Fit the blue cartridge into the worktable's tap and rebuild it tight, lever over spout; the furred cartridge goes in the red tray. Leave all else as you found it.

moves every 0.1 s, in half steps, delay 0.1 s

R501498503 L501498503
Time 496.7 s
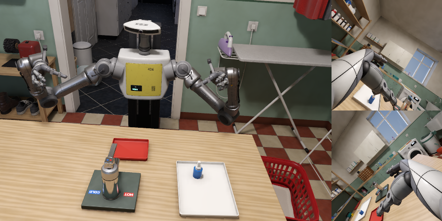C532 R387631521589513456457490410104t509490633i525612635m507613635r489613631e336704605 L555625514428506431440543567104t509510633i525388635m506387635r489387631e608710590

R501496503 L501496503
R501488503e501490498 L501488503e498490499
R501476503e501478498 L501476503e498480499
R501464503e501468498 L501466503e497468501
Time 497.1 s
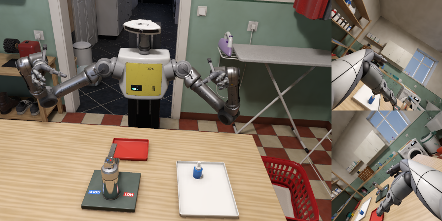C532 R387630521589513456457490410104t509490633i525612635m507613635r489613631e336703605 L555623514428506431440543567104t509510633i525388635m506387635r489387631e608709590

R501456503e501458498 L501458503e500460500
R501448503e499450497 L501448503e502450496
R501444503e497446496 L501442503e502446492
R501448503e499450497 L499448502e500452496
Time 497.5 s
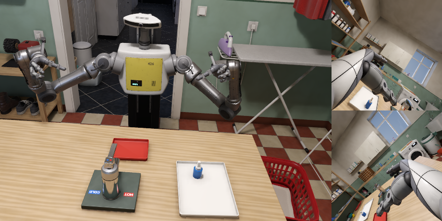C532 R387620522589513456457490410104t509490633i525612635m507613635r489613631e336694605 L555614514428506431440543567104t509510633i525388635m506387635r489387631e608701590

R502450501e499452497 L499452502e500454500
R502452501e501454498 L501454503e500456500
R501452503e501456498 L503454504e500456500
R501456503e503460499 L501458503e497460501
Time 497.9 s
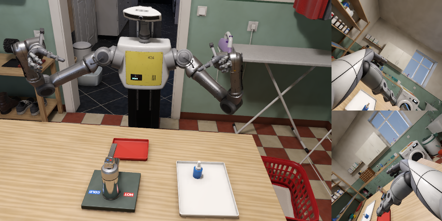C532 R387610521589513456457490410104t509490633i525612635m507613635r489613631e336684605 L554604514428506431440543567104t509510633i525388635m506387635r489387631e608690589

R501456503e502458501 L501456503e497458501
R501454503e500456500 L501454503e498456499
R501452503e499454497 L501452503e499456497
R501456503e501458498 L501456503e498460499
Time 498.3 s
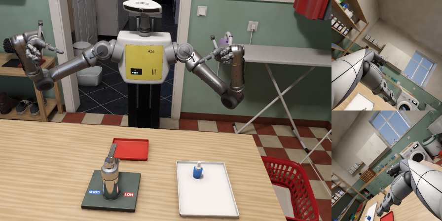C532 R387601521589513456457490410104t509490633i525612635m507613635r489613631e336675605 L555595514428507431440543567104t509510633i525388635m506387635r489387631e608681589

R501456503e501458498 L501458503e499460502
R501456503e501458498 L501458503e499460502
R501454503e501456498 L501454503e499456497
R501456503e501458498 L501456503e498458499
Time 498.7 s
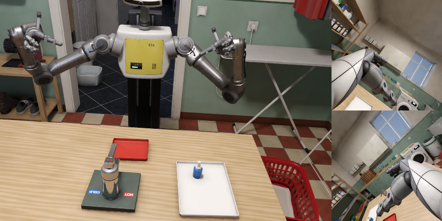C532 R387592521589513456457490410104t509490633i525612635m507613635r489613631e336666605 L555586514428506431440543567104t509510633i525388635m506387635r489387631e608672590

R501454503e501456498 L501454503e498458499
R501454503e501456498 L501454503e498456499
R501454503e501456498 L501454503e500456500
R501460503e502460501 L501460503e499462502
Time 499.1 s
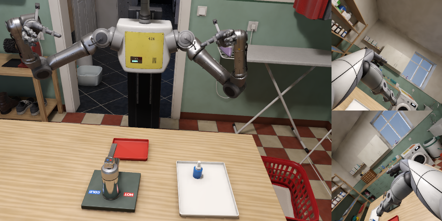C532 R387583521589513456457490410104t509490633i525612635m507613635r489613631e336657605 L554577514428506431440543567104t509510633i525388635m506387635r489387631e608663589

R501468503e505468503 L501468503e495470506
R501480503e504480502 L501480503e496482505
R501490503
hold
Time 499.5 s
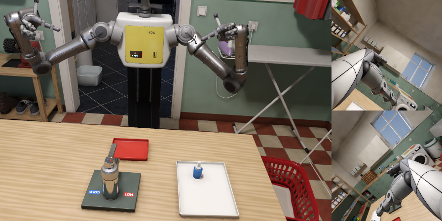C532 R387578521589513456457490410104t509490633i525612635m507613635r489613631e336650605 L554571514428507431440543567104t509510633i525388635m506387635r489387631e608656591

hold
hold
hold
B501500501
B507499506
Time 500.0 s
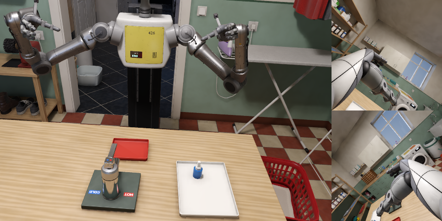C532 R387578521589513456457490410104t509490633i525612635m507613635r489613631e336650605 L554571514428507431440543567104t509510633i525388635m506387635r489387631e608656590

L502498501 B517498516
B530497527
B541497536
B549496544
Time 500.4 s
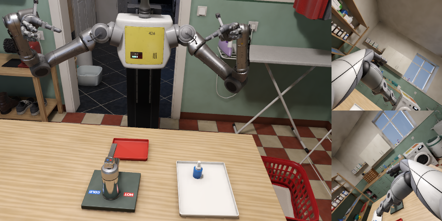C532 R392577512591513460461490409104t509490633i525612635m507613635r489613631e338650593 L560571512431506428437543564104t509510633i525388635m506387635r489387631e610656589

B554496549
B557495552
B557496552
B554496550
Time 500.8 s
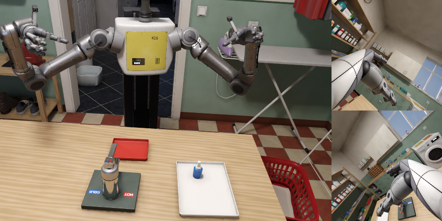C532 R412578479595513472474490404104t509490633i525612635m507613635r489613631e347650553 L578571501441507419429543556104t509510633i525388635m506387635r489387631e617656586

B549496544
B541496537
B530497528
B518499517
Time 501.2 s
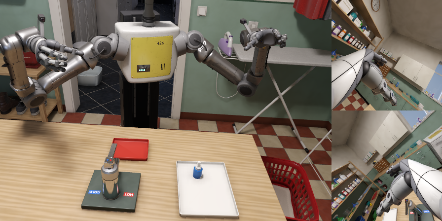C532 R435578451598513485486490401104t509490633i525612635m507613635r489613631e361650516 L597571494452507413422543546104t509510633i525388635m506387635r489387631e625656584

hold
hold
hold
hold
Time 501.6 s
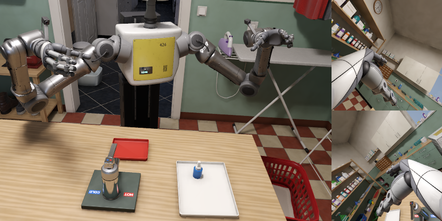C532 R441577446598513488489490401104t509490633i525612635m507613635r489613631e365650509 L602571494455506411421543543104t509510633i525388635m506387635r489387631e627656584

hold
hold
hold
hold
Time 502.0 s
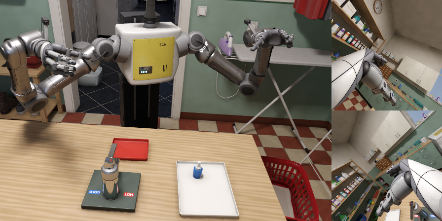C532 R441578446598513488489490401104t509490633i525612635m507613635r489613631e365650508 L602571494455507411421543544104t509510633i525388635m506387635r489387631e626656584

hold
hold
hold
hold
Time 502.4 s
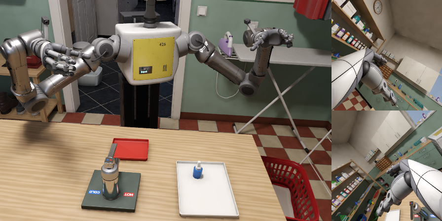C532 R440578446598513488489490401104t509490633i525612635m507613635r489613631e365650508 L602571494455506411421543544104t509510633i525388635m506387635r489387631e626656584

Lr499514501
Lr499542493
Li501500500r500564464
Lr501550446
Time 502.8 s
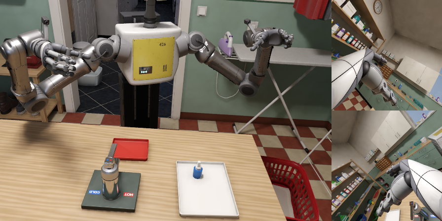C532 R440578446598513488489490401104t509490633i525612635m507613635r489613631e365650508 L602571494455506411421543544104t509510633i525388635m506387635r488406632e626656584

Lr502525454
hold
Lr501501493
Lr500499495
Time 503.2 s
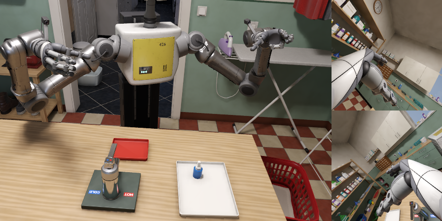C532 R441578446598513488489490401104t509490633i525612635m507613635r489613631e365650508 L602571494455506411421543544104t509510633i526388635m506387635r489457576e626656584

hold
Rr499486501
Rr499458493
Ri501500500r500436464
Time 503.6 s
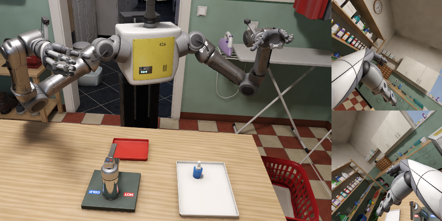C532 R441578446598513488489490401104t509490633i525612635m507613635r488610632e365650508 L602571494455506411421543544104t509510633i526388635m506387635r489456572e626656584

Rr501450445
Rr502476454
Rr501495479
Rr501499493
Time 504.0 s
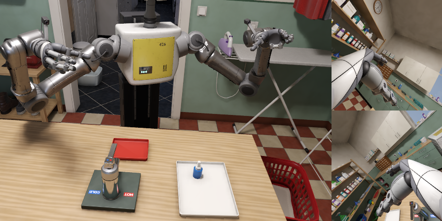C532 R441578446598513488489490401104t509490633i526612635m507613635r489544581e365650508 L602571494455506411421543544104t509510633i526388635m506387635r489456572e626656584

Rt500503501i500499500m500499500r500500495 Lt500497501i500501501m500501500
R504506500504508502500t501506501i500495501m500496500 L488510497503502499500t501494501i500505501m500504500
R511516496510518507500t501509500i500492500m500493500 L471526486508506497500t501491501i500508501m500508500
R519528491518528513500t502510500i500491500m500490500 L453542473513508495500t502490500i500509500m500510500
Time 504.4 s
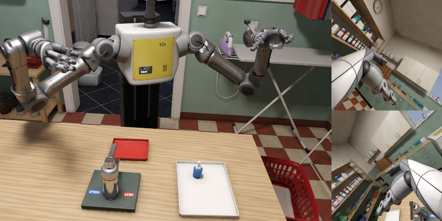C532 R441578446598514486487491401102t509493634i526610635m507611635r489543572e365650509 L601572494454507411421543544102t509507634i526390636m506389635r489456572e626656584

R526536488523536517500t502509500i500491500m500489500 L439552465516510494500t502491499m500510500
R527542484525540518500t502510500i500490500m500489500 L433560460516512494500t501491500m500510500e486512474
R527544484526542519500t502510500i500489500m500489500 L431564459518514495500t501497500i500503499m500505500e483512470
R530542483526542519500t502511500i500489500m500489500e493390468 L431564459519514493500t501496500i500507499m500505500e484510468
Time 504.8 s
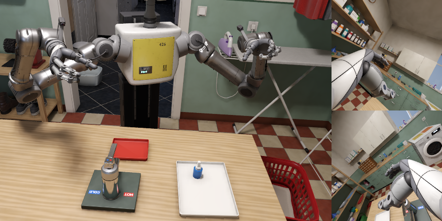C532 R445586442590527467465503406076t511505634i526597636m506598635r489543572e358637510 L589583486449518416426541554078t511495634i526400636m506402635r489456572e625658581

R530540483526542519500t500501500i500499500m500498500e508382455 L430562461519514493500t500492500i500502500m500503500r500500499e484504468
R530540483526542519500t501517499i499492500m500492499r500501498e527386442 L430562461519514493500t500501500m501500500r500501500e483504466
R526540481526544519500t500499500i500498500m500498500r500501500e550408426 L431562459519514493500t500501500i500501500m500501500r500501500e480504462
R526542481526542519500t500502500i500496500m500496500 L431564459519514493500t500490499i500506500m500506499r500500499e478506461
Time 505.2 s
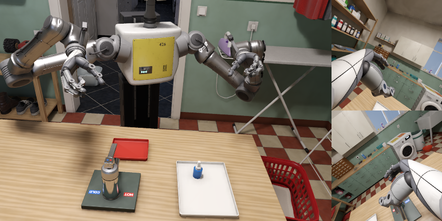C532 R451596437573546449438513423058t513515634i525589636m506589635r489543571e359615502 L574597478442530424434536566068t512489634i526403636m507406635r489457571e621660574

R529542480526542519500r500500501e590456407 L429562458519514493500t500501500i500499500m500501500r500499500e478504459
R533540482526538519500e593456415 L433560460519512493500t500502500i500500499m500500501e476504458
R532536484525536518500e584440434 L437554464516510494500t499504500i500502500m500499501r500500501
R531536486523534517500e572410454 L441552466516510494500t500502500i500503500m500499500
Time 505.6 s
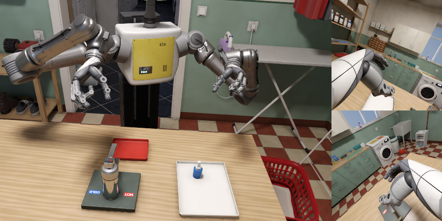C532 R455606432549564441416516448052t513517634i525585636m506586635r489544571e375603485 L559611468437543435442530576067t512489634i526405636m507408635r489456571e616661565

R527536484523534517500e573390468 L441552466514512493500
R526536481523536517500e580394471 L441554466516512494500
R527540480525538518500e596406470 L436558461516512494500
R528542478525540518500e608420471 L432560457519512493500
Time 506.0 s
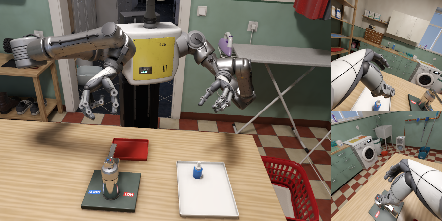C532 R461615428526578442404511473052t513517634i525585636m506585635r489544571e390584477 L546623461434552446449523583068t512491634i526408636m507407635r489457572e610662557

R526546477525538518500e608444473 L429562458519512493500
R521548479522534515500e600468476 L429562458518512495500m500501500
R512558479514522509500e570486482 L427562457516514494500
R505568480e545496488 L427562457517514492500
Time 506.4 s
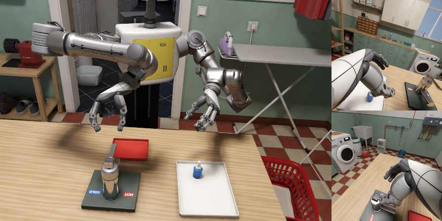C532 R465625423501588453400502501052t513517634i525585636m506585635r489544571e411571472 L532636452432561459458514590068t512491634i526408636m507407635r489457572e602662548

R501564485e528500493 L429560458517512492500
R498550490e522502495 L434558462516510494500
R500528496e513504495 L446548468513508495500
L462534478511506496500
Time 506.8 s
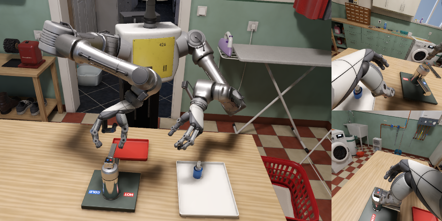C532 R465638419498589455400500505052t513517634i525585636m506585635r489544571e418570470 L517650444432568473467504594067t512491634i526408636m507408635r489457572e593661538

L481516489505504498500
hold
hold
R501498503
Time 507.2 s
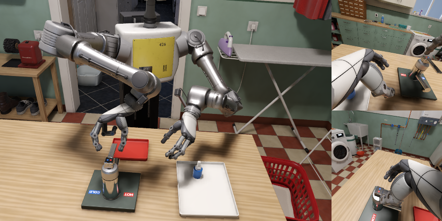C532 R465639419498589455400500505052t513517634i525585636m506585635r489544571e418570470 L512655440433571479470500596067t512491634i526408636m507408635r489457572e589660535

hold
hold
R500496504 L501496503
R502496505 L502494505
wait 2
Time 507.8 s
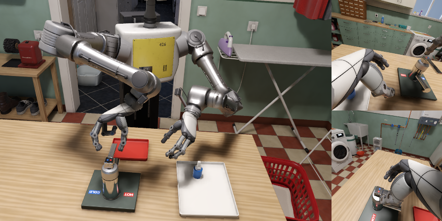C532 R465639419498589455400500505052t513517634i525585636m506585635r489544571e418570470 L512654441433571479470500595067t512491634i526408636m507408635r489457572e589660535

hold
R501508498t501503500i500496500m500497500e512498499
R499520493t501505500i500495500m500495500e521494499
R500524491i500494500
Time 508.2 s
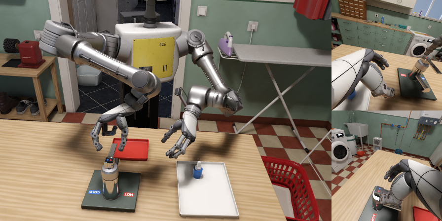C532 R465640418498589455400500505051t513517634i525584636m506585635r489544571e418570470 L512654441433571479470500595067t512491634i526408636m507408635r489457572e589660535

R498524490t501504500i500494500m500495500
R498526490t501504500i500494500m500495500
R498526490i500494500m500495500
R500524491t501504500i500494500m500495500
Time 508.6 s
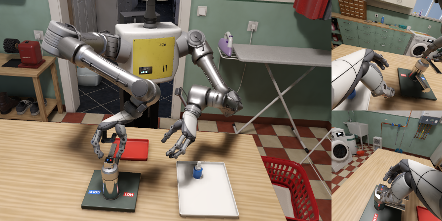C532 R465646416498589455400500505038t514523634i525576636m506578635r489544571e420571469 L512654441433571479470500595067t512491634i526408636m507408635r489457572e589660535

R501522494t501504500i500494500m500495500 L501498503
R501514498t501504500i500494500m500495500
Rt501504500m500495500
Rt501504500i500499499m500495500
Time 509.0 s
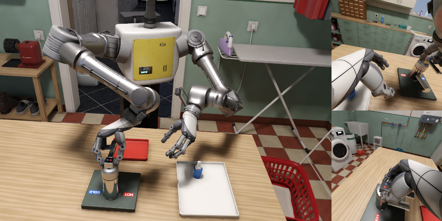C532 R465650414498589455400500505027t515528634i526570636m506572635r489544571e422574468 L512654441433571479470500595067t512491634i526408636m507408635r489457572e589660535

Rt500499500m500498500
Rt501515496i499489497m500494497r500500498
Rt503531489i497481494m500486493r500500497
Rt505542481i496476491m499480490r500500497
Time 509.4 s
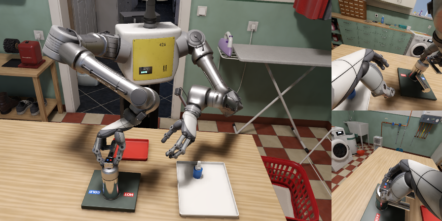C532 R465650414498589455400500505023t515529634i526568636m507569635r489544570e421574468 L512654441433571479470500595067t512491634i526408636m507408635r489457572e589660535

Rt505541482m499481491r500500497
R501496503t505541482i497476491r500500497
Rt505540482r500500497
Rt505541482r500500497
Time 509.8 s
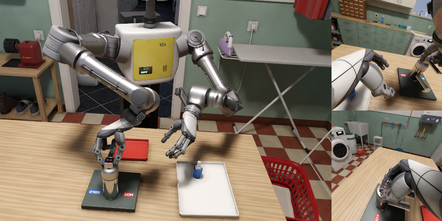C532 R465650414498589455400500505022t515530634i527568636m507568635r489544566e421574468 L512654441433571479470500595067t512491634i526408636m507408635r489457572e589660535

Rt505541481r500501497
R502488501t505541481r500501497
R502478501t505541481r500501497
R502468501t505541481
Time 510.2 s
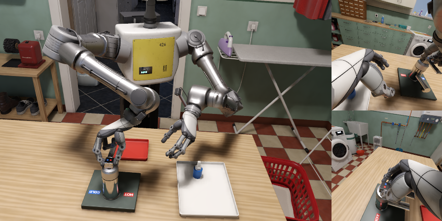C532 R465650414498589455400500505022t515530634i528567636m507568635r489545562e421574468 L512654441433571479470500595067t512491634i526408636m507408635r489457572e589660535

R501464503t505541481r500501498
R501456503t505541481
R498448504t505541481r500501499
R491450505498494499500t505541481
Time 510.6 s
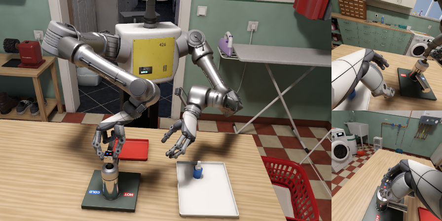C532 R465642414498589455400500505022t515530634i528567636m507568635r489546560e420570470 L512654441433571479470500595067t512491634i526408636m507408635r489457572e589660535

R479468508496486498500t505541481
R464492510495476497500t506541481
R456514510495468497500t506541481
R453528511495464497500t506541481
